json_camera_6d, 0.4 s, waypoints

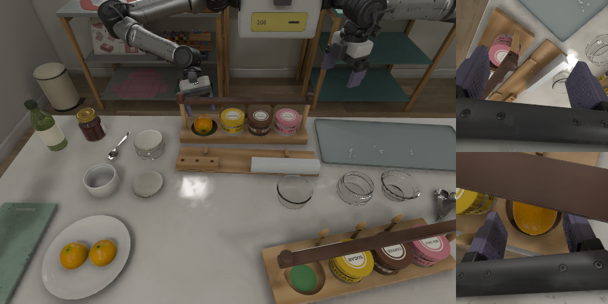R -91 -142 899, 24 96 13, -94 26 -24, 69. L 321 -224 755, 0 68 74, 43 67 -61, 94. Base. Camera 646, -1 -68 -74
{"right": {"position": [-0.091, -0.142, 0.899], "rotation": [0.261, 0.068, -0.963, -0.936, 0.262, -0.235], "gripper": 0.069}, "left": {"position": [0.321, -0.224, 0.755], "rotation": [0.905, -0.315, 0.287, 0.426, 0.666, -0.612], "gripper": 0.094}, "base": [0.000, 0.000, 0.000]}

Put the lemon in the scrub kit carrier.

{"right": {"position": [-0.111, -0.208, 0.879], "rotation": [0.298, 0.428, -0.853, -0.947, 0.243, -0.209], "gripper": 0.069}, "left": {"position": [0.321, -0.224, 0.755], "rotation": [0.905, -0.316, 0.286, 0.426, 0.667, -0.612], "gripper": 0.094}, "base": [0.000, 0.000, 0.000]}
